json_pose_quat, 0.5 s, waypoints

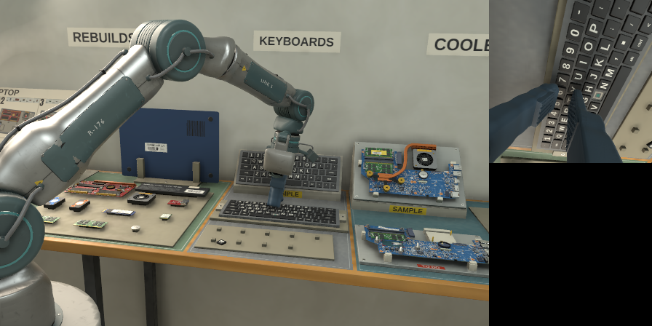R 661 -96 31, -16 7 -98, -90 -42 11, 18. Base. Camera -217 -658 427, 77 58 -27, 60 -80 2
{"arm": {"position": [0.661, -0.096, 0.031], "rotation": [0.011, 0.838, -0.539, -0.087], "gripper": 0.018}, "base": [0.000, 0.000, 0.000]}

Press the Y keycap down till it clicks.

{"arm": {"position": [0.661, -0.096, 0.028], "rotation": [0.012, 0.838, -0.539, -0.087]}}
